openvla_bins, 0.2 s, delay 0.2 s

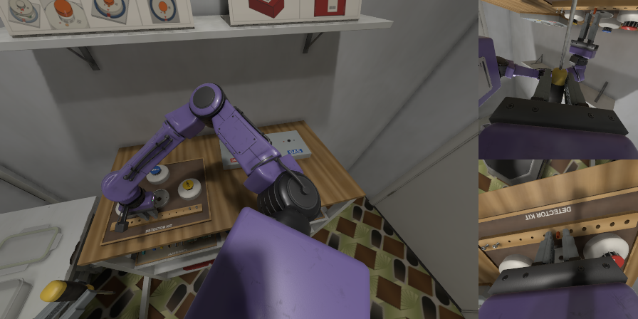R -332 209 602, 0 66 75, -97 17 -15, 20. L -344 289 348, 46 -63 63, -89 -34 30, 29. Base. Head -62 49. Camera 646, 0 -66 -76

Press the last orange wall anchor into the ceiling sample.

128 128 129 128 128 128 54 128 128 128 128 128 128 0 128 128 128 128 128
